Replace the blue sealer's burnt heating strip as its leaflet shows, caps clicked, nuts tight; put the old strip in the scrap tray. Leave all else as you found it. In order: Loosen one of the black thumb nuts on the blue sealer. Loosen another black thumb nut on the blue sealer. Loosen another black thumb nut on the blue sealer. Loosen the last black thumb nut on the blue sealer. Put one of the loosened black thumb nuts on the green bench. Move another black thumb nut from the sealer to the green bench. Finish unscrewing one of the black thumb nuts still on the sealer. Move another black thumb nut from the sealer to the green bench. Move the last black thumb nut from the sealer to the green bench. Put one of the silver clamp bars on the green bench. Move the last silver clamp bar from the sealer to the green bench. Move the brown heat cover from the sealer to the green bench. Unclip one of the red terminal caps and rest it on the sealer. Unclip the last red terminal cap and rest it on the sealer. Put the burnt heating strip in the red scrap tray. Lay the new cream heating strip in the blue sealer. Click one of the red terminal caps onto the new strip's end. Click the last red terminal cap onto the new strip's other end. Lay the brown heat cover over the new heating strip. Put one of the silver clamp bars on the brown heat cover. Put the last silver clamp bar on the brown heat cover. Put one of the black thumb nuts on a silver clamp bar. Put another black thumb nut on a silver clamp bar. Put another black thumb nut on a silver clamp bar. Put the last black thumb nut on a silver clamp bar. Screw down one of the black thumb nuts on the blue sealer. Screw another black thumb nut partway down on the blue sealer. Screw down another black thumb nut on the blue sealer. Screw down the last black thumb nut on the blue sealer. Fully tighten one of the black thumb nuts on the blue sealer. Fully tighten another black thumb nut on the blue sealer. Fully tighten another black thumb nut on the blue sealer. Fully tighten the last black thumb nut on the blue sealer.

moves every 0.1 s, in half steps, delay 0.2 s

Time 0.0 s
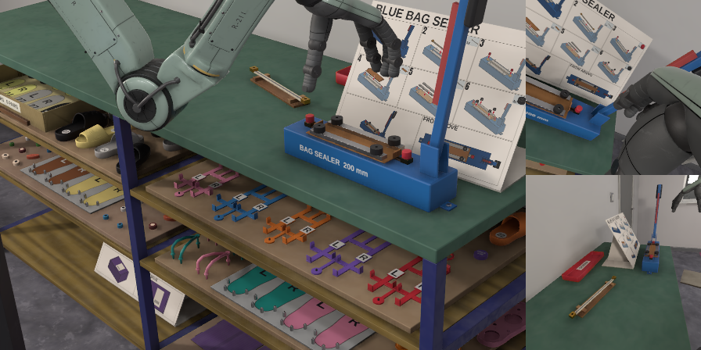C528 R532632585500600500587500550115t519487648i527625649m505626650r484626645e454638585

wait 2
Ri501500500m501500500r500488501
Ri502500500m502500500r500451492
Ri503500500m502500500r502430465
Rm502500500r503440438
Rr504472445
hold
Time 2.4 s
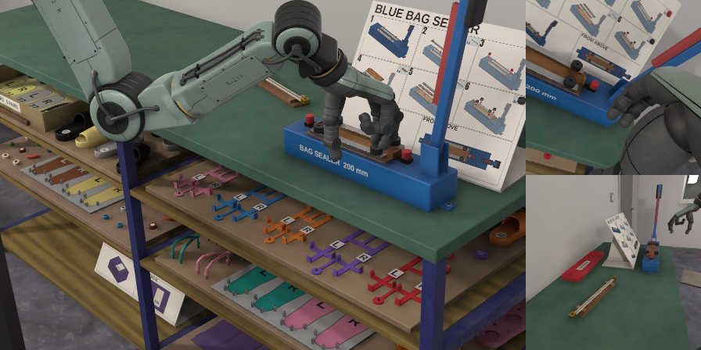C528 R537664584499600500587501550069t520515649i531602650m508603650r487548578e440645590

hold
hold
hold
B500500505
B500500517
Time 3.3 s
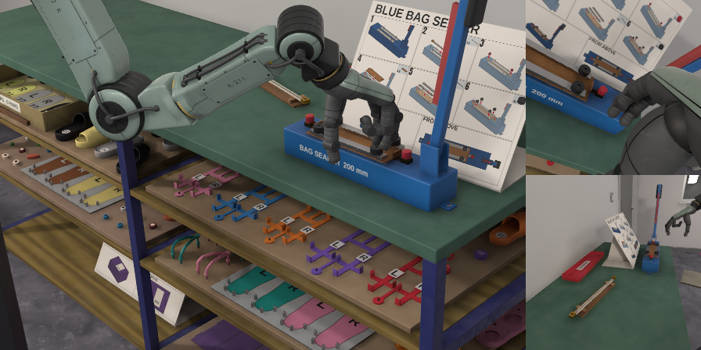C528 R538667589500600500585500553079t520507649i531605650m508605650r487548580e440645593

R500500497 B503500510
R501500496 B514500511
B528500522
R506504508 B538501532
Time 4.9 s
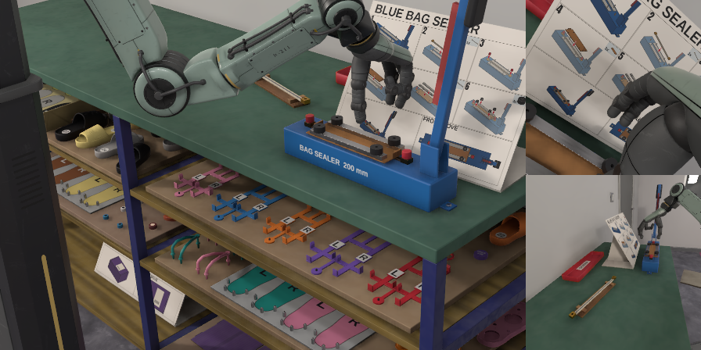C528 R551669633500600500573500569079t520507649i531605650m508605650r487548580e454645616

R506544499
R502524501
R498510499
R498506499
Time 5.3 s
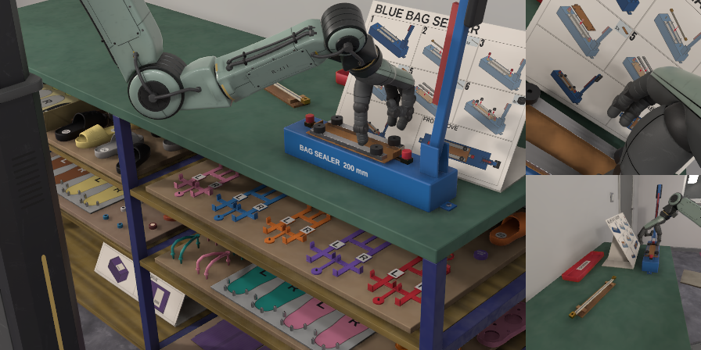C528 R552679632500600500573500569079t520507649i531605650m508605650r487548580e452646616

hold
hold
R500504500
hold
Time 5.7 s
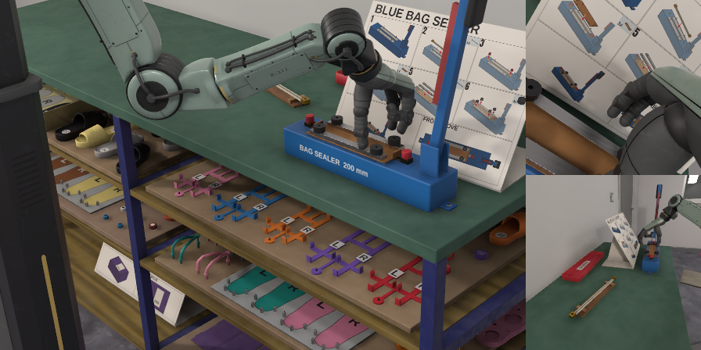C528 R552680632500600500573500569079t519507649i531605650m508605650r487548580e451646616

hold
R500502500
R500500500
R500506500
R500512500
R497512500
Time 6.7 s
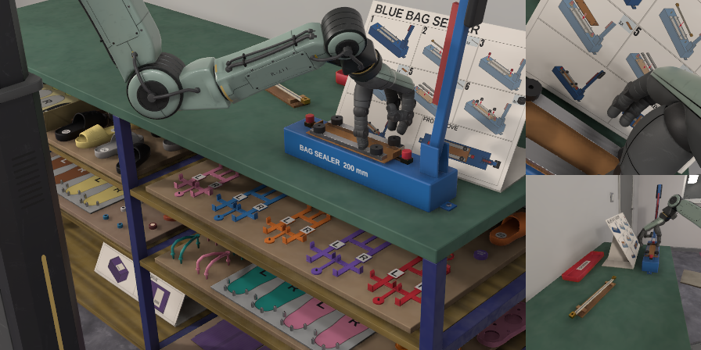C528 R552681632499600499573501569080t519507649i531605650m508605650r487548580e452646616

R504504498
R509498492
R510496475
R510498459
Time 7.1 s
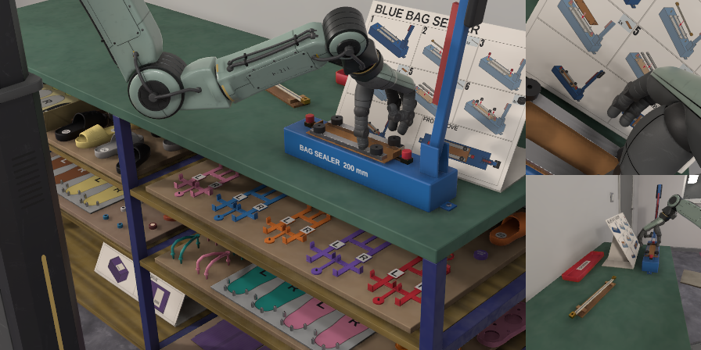C528 R553681631499600499573501569080t520506649i531605650m508605650r487548580e452646616

R514498460
R525498469
R537498486t492502500
R542500503t492506500
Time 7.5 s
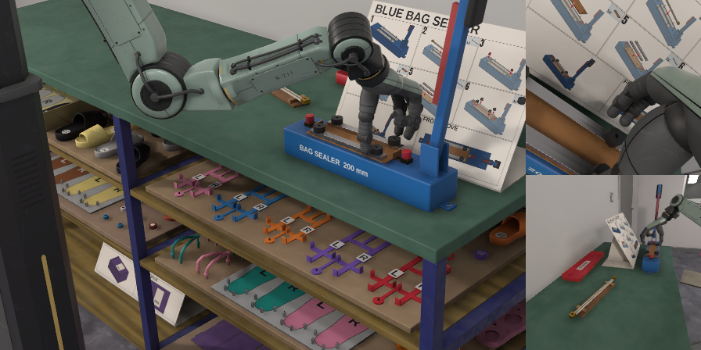C528 R555680624500600500573500568083t525503649i531605650m508605650r487548580e454645614

R529500524t495508501
R514498537t499507501
R494496539t502509501
R479498532t505507500
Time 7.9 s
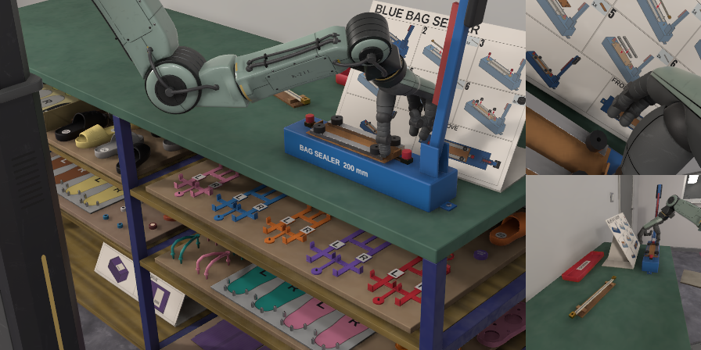C528 R562681625499600500573501569086t513500648i531605650m508605650r487548580e460642613

R466502516t508503500
R461502497t508498500
R471500476t505495500
R483500463t503490500
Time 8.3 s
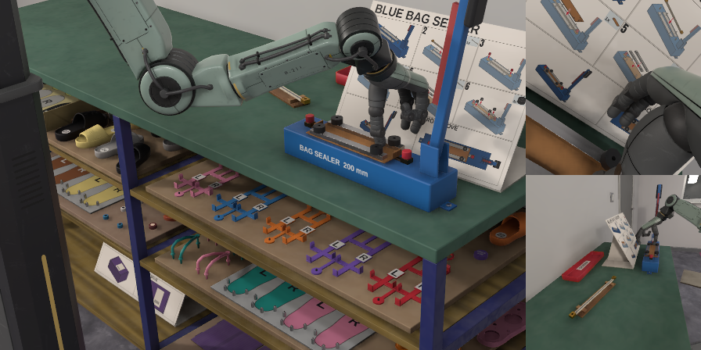C528 R557680631500600500572500569070t518516648i531605650m508605650r487548580e457644615

R506502461t498488500
R524502468t494489500
R537500483t489494500
R540498502t488501500
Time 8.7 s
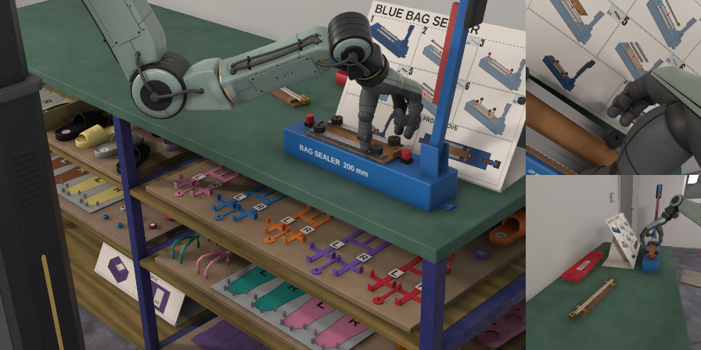C528 R555680625500600500573500568081t530505649i531605650m508605650r487548580e454645614

R532498521t491506500
R515498535t496508500
R494498539t500507500
R478498531t504506501
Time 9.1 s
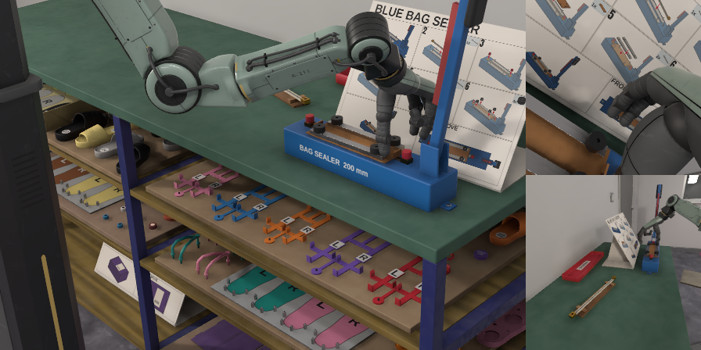C528 R562680624500600500573500569086t515501648i531605650m508605650r487548580e460642613

R465500515t508503501
R457502499t510498501
R465502477t508494501
R480504458t506489501
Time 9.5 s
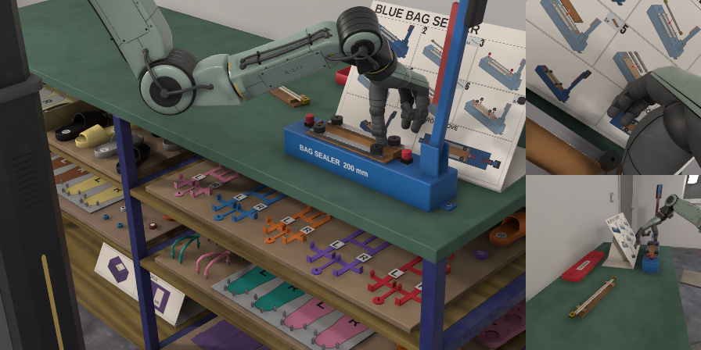C528 R558680631500600500572500569071t515516648i531605650m508605650r487548580e457644615

R504504454t501488500
R526502462t496491499
R540498483t493495499
R543498504t493500500
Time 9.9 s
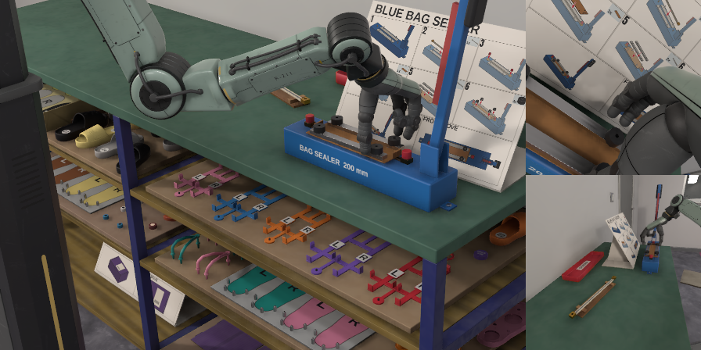C528 R555680624500600500573500569082t527504649i531605650m508605650r487548580e454645614

R531498525t495504500
R515498538t498506500
R493500541t500506500
R472500534t504505501
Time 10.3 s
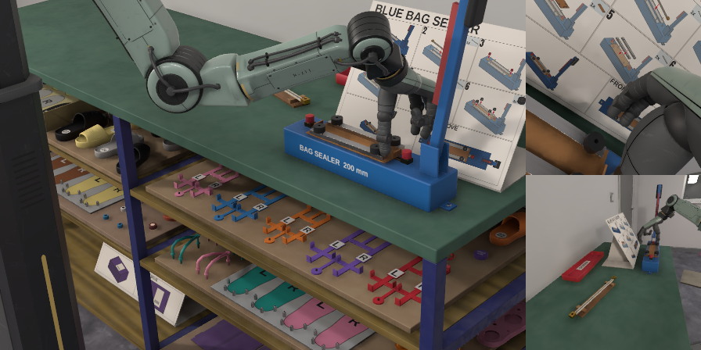C528 R563680626500600500573500569085t516501648i531605650m508605650r487548580e461642613

R454502519t506502501
R448502504t506499501
R465500495t505495500
R487500494t502494500
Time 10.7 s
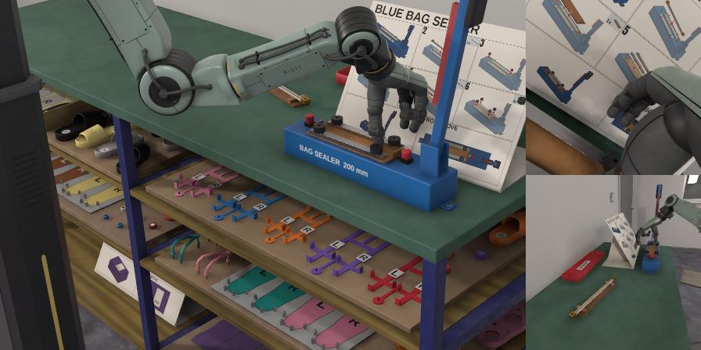C528 R557680632500600500572500569074t518512649i531605650m508605650r487548580e457644616

hold
Rt499499500
Rt499502500i500499500m500498500
R500500503t499505500i500495500m500495500
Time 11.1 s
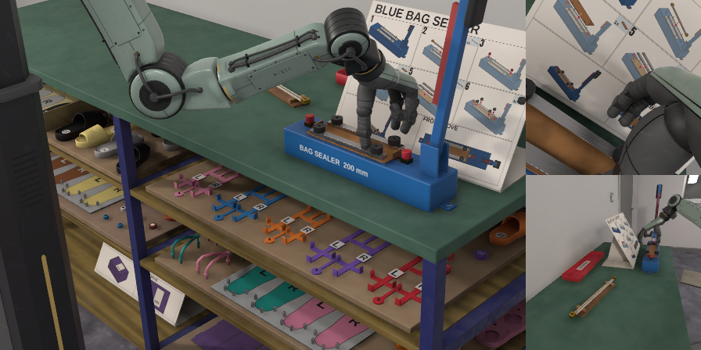C528 R554680631500600500573500569080t521507649i531605650m508605650r487548580e453646616

R503500505t499509500i500492500m500492500
R508500506t499510500i500490500m500490500
R508500506t500510500i500489500m500489500
R505500507t500510500i500489500m500489500
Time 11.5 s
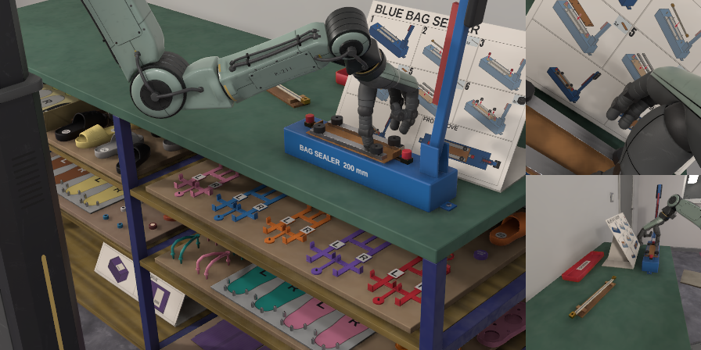C528 R554680632500600500573500569067t520513649i531599650m508599650r487548580e453645616

R505500507t500509500i500495500m500495500
R506500505t500502500i500495500m500495500
R506500505t500503500i500496500
R506500508t500504499i499497499m500498499
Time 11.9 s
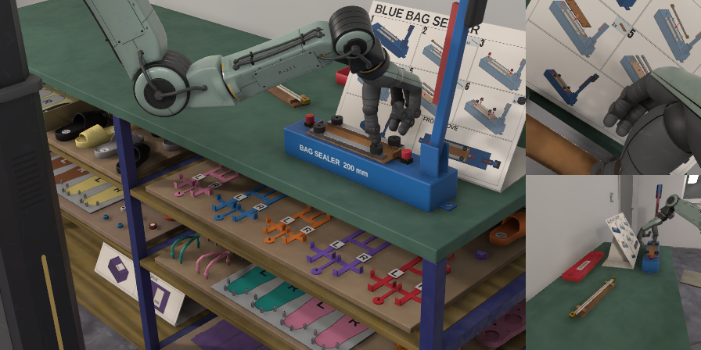C528 R556680633500600500573500569045t520524649i531588650m508588650r487548580e454645616

R506500508t501519496i499491498m500492497r500501497
R506498505t500502500i500499500m500499500r500500499
R506498505t500507499i500496500m500496500r500500499
R506500505t499492502i500504501m500504502r500500502
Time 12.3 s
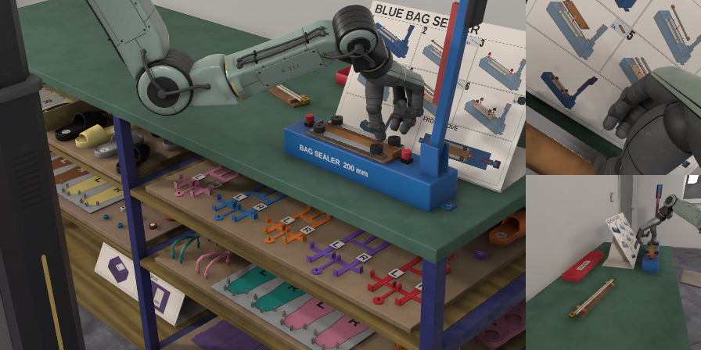C528 R557680634500600500573500569034t520530648i530583649m508584649r487548579e456644617

R506500505
R506498508r500500501
R506500502t500497500
R504500483
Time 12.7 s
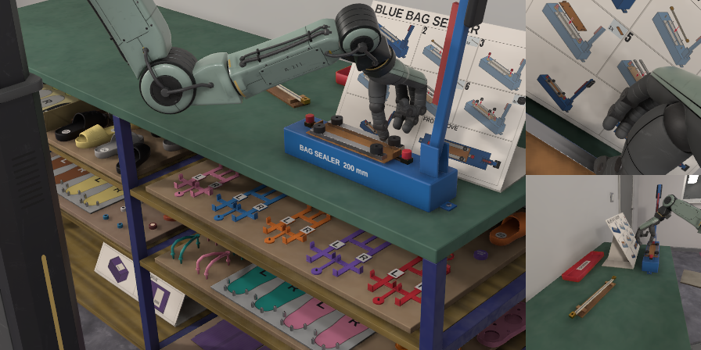C528 R559680636500600500573500569036t519529649i530584650m508585650r487549580e457644617

R505500463
R514500460
R527500467
R538500485t493502500
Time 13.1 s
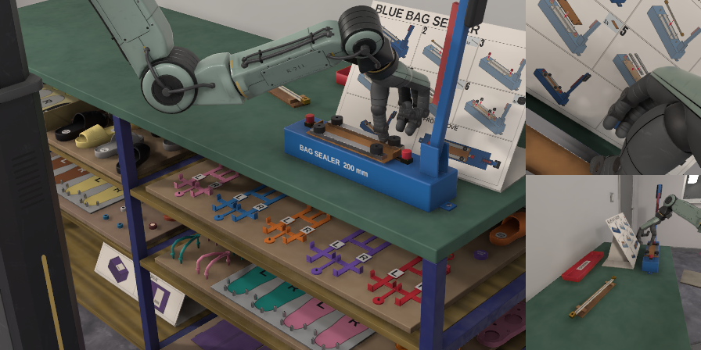C528 R559680632500600500573500569039t525527649i530584650m508585650r487549580e458643616

R542500503t493506499
R531498522t496508499
R514498537t498509499
R496498540t501511499
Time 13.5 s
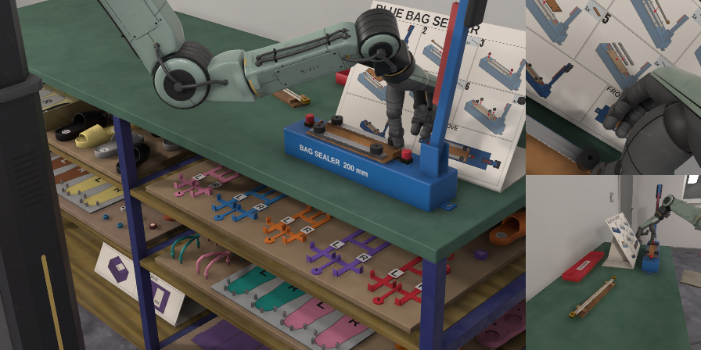C528 R567680629499600500573500569043t517523649i530584650m508585650r487549580e464640614

R481496536t506517499
R468500523t511515499
R461504504t513505500
R468502482t509499500
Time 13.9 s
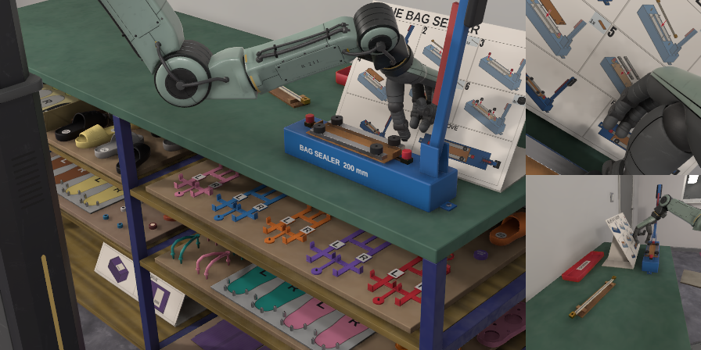C528 R565680635500600500572500569032t512534647i530584650m508585650r487549580e464641616

R483500463t505495501
R506500461t501492501
R524500468t495489502
R536502481t490488502
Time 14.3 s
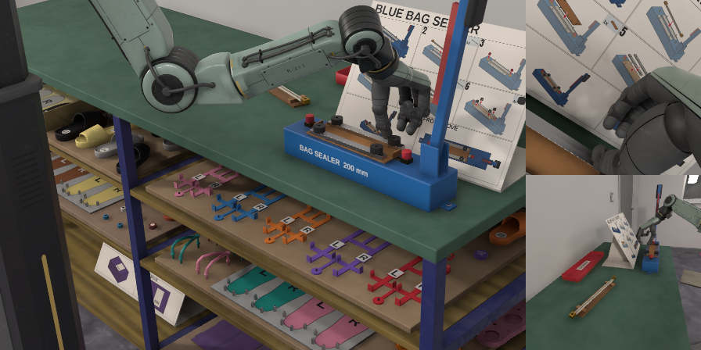C528 R560680632500600500572500569027t529539646i530584650m508585650r487549580e458643616

R543502494t488488503
R539504506t481490503
R527506517t477495502
R511508522t474499501
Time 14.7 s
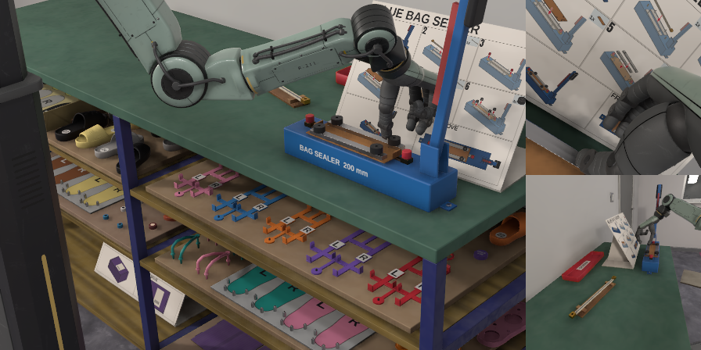C528 R565679631499600501573501568042t542524648i530584650m508585650r487549580e464641615

R489508522t474501500
R474506507t475504499
R468504492t473506497
R474502471t477503496
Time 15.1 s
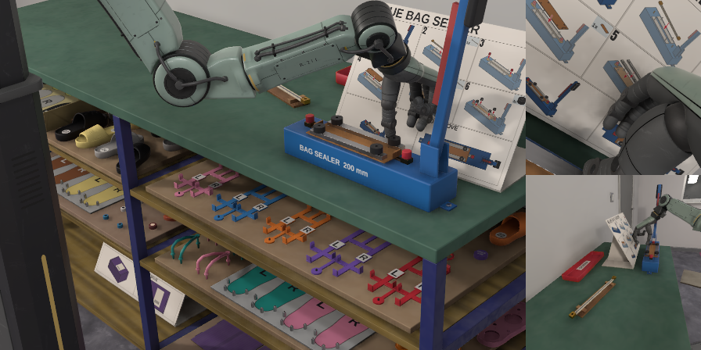C528 R564680637499600500574501568043t526523650i530584650m508585650r487549580e463641617

R487502459
R511500452t482493498
R534500453t482492499
R549500475t487501498
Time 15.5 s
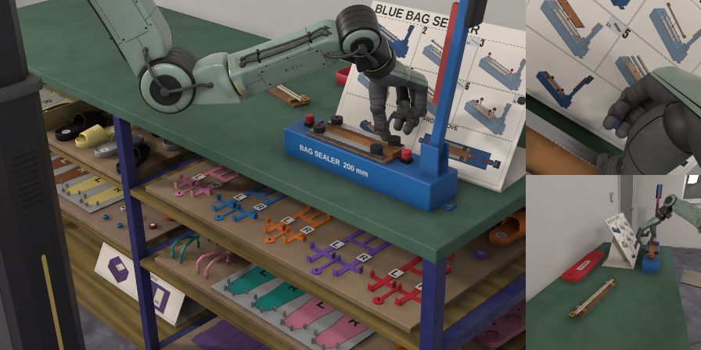C528 R558680633499600500573500568035t518531648i530584650m508585650r487549580e457644616

R546502504t508500502
R530500530t515501502
R511496543t516502502
R491498539
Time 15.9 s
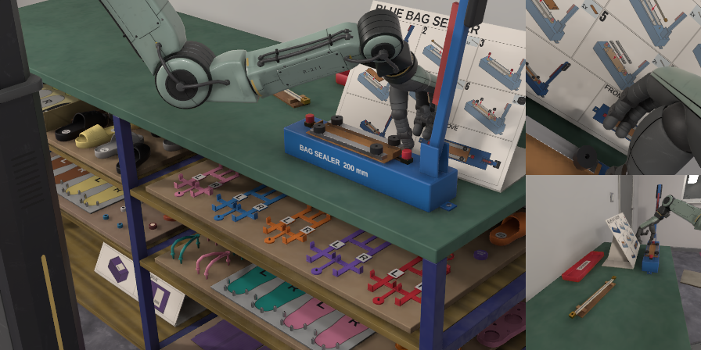C528 R567680628499600500573500568040t503526647i530584650m508585650r487549580e465640614

R475500531
R458502517t505499500
R449502502
R464500497t503496501
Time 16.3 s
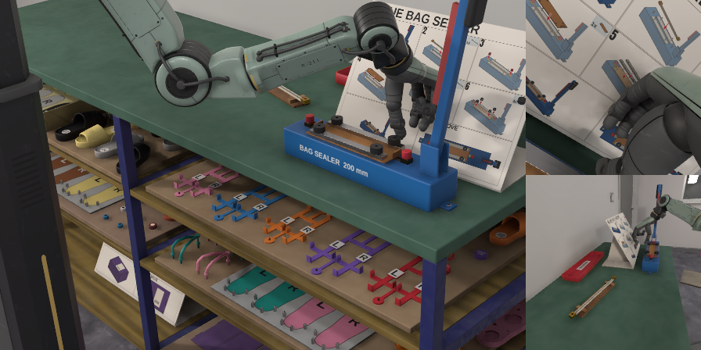C528 R565680637500600500572500569036t518530648i530584650m508585650r487549580e464641617

Rt500498501
R501502498
hold
hold
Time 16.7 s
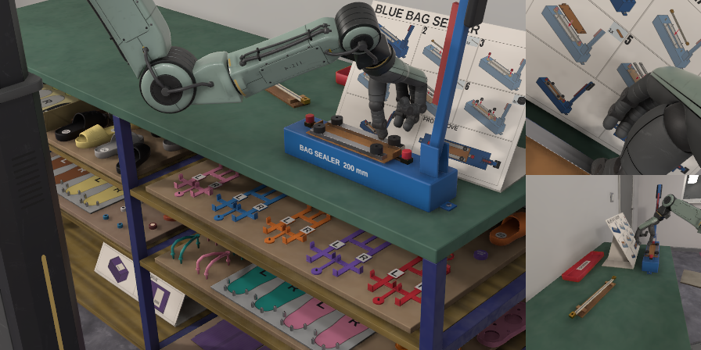C528 R559680637500600500573500569039t521527649i530584650m508585650r487549580e457644617

Rt499501499
R493498505t499505499i500497500m500496500
R486494514t500507499i500498500m500497499
R469492529t502523495i499490498m500490497r500500497
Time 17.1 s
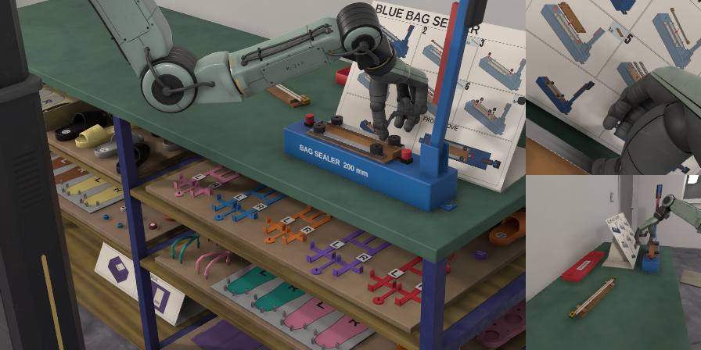C528 R559680637500600500573500569038t520527649i530584650m508585650r487549580e458644617

R453492545t500499500i500499500m500499500r500499500
R444498553t500499500i500499500m500500501r500500501
R443502554t499490502i501502501
R452506543
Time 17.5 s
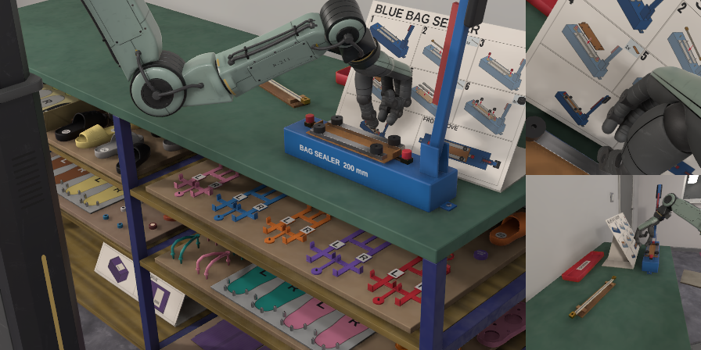C528 R551679644500600500573500569021t520538647i530579649m508579649r487548579e452646619

R469508529
R484506529
R493504541
R492500545
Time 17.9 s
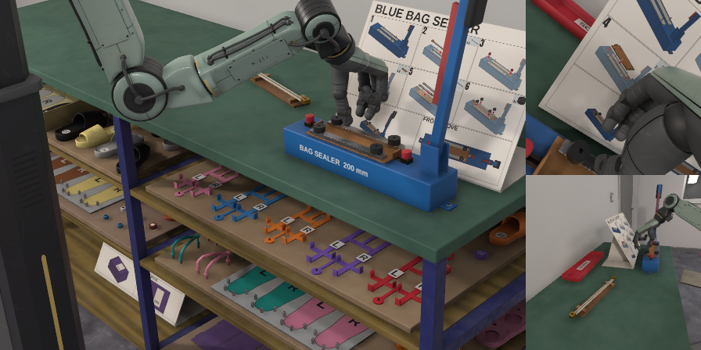C528 R542680652500600500573500569029t520532648i531580650m508580650r487548580e442649622

R481500539t502500501
R468502523t506500501
R459500506t507496502
R465500487t505493502
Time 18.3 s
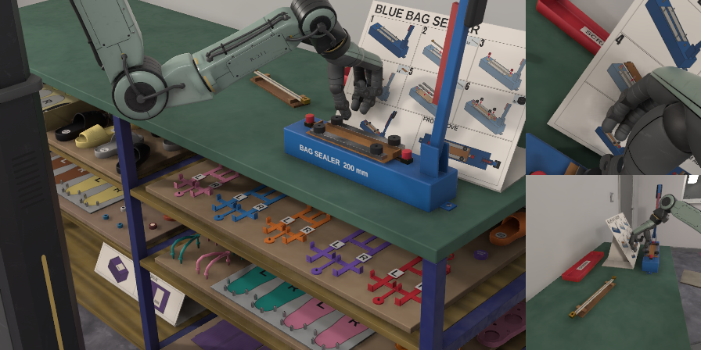C528 R541680661500600500572500569026t514535647i531580650m508580650r487548580e441649624

R477502468t502491502
R498502462t500493501
R516502464t497495501
R529500477t495497500
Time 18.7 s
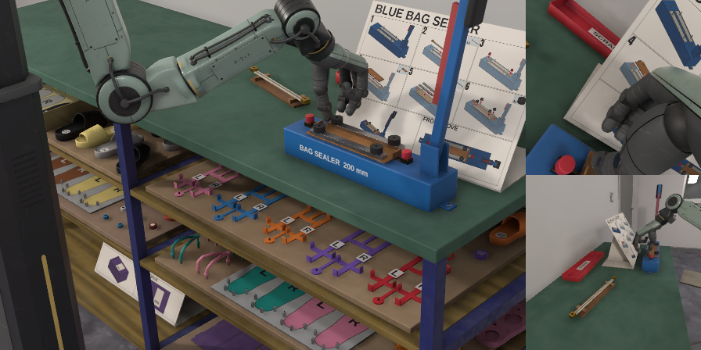C528 R534680659500600500573500569027t524534649i531580650m508580650r487549580e435651623

R538500495t494501499
R535500513t494505499
R526498529t497509499
R507498536t501511499
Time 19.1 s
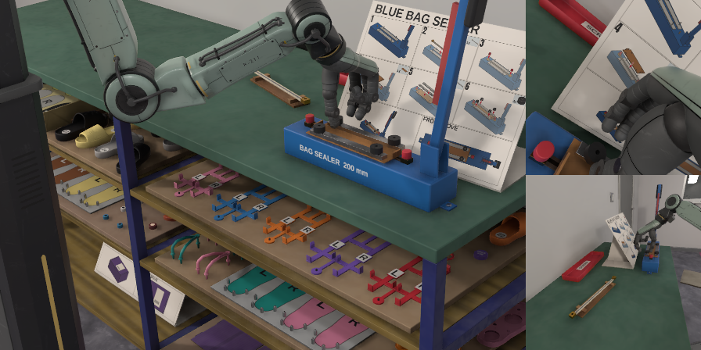C528 R538680654500600500573500569038t521523650i531580650m508580650r487549580e439650622

R487498538t505514498
R470502527t509512499
R460500511t514508500
R462500490t512499501
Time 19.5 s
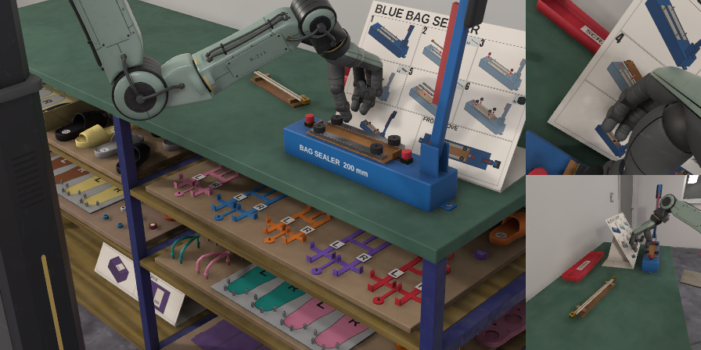C528 R540680661500600499572500569026t508535647i531580650m508580650r487549580e441649624

R476500470t507496501
R498500462t502494501
R518502465t498493501
R532502477t493493501
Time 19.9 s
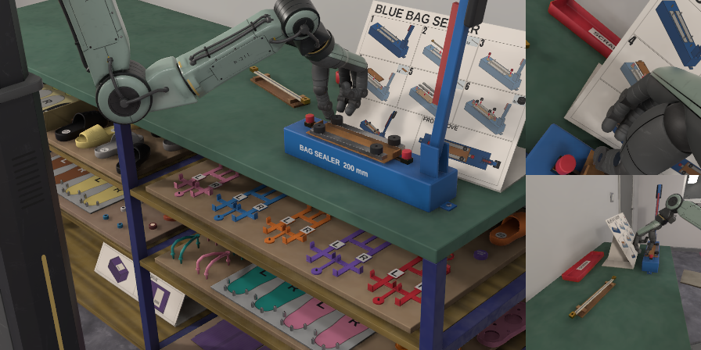C528 R533680658500600500572500569022t526539647i531580650m508580650r487549580e435651622

R543500491t490497501
R542500511t489504499
R530500532t493509499
R509500543t498510498
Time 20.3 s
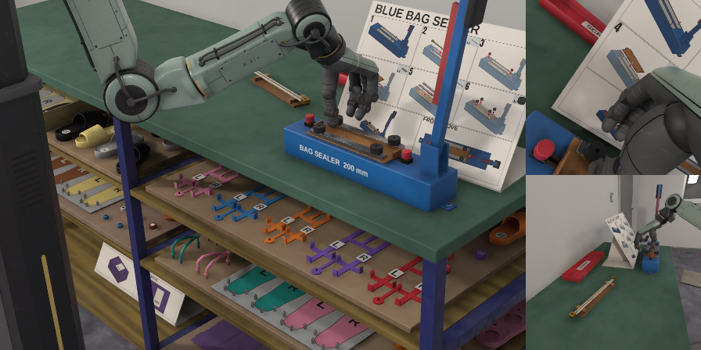C528 R538680654499600500573500569038t523523650i531580650m508580650r487549580e439650622

R486500543t502514498
R468500530t506510499
R456500510t508503500
R462500487t506499501
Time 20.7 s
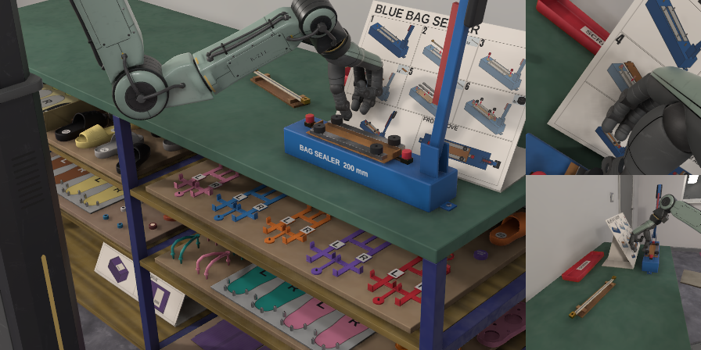C528 R541680661500600499573500569027t511534647i531580650m508580650r487549580e442649624

R477500465t504496501
R497500459t501494502
R519502461t498493502
R537502471t494493501
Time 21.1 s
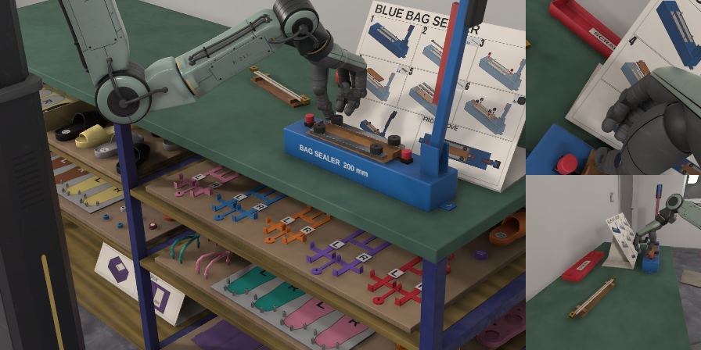C528 R533680658500600500573500569022t524539647i531580650m508580650r487549580e434651622

R551500485t493498500
R545498498t494502499
Rt498503499
Rt500502500
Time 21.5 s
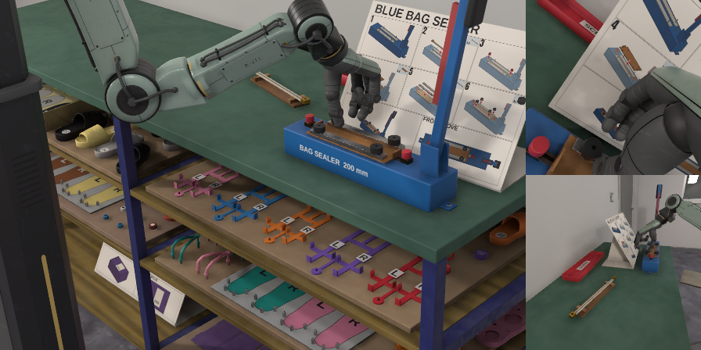C528 R540680653500600500573500569032t519529649i531580650m508581650r487549580e439650622

Rt501502500
R500500500
R501502498t501497500i500504500m500504500
R500502497t501493500i500508500m500507500
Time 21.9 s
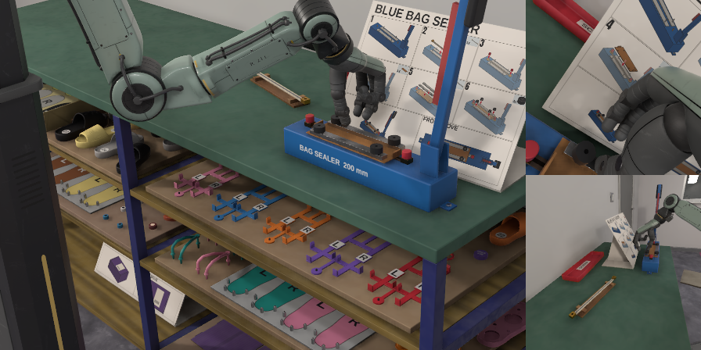C528 R541680653500600500573500569029t519532649i531580650m508580650r487549580e442649622

R495500496t500488500i500511500m500510500
R494500495t500484500i500511500m500511500
R495500496t500487500i500511500m500511500
R498500496t500489500i500511500m500511500
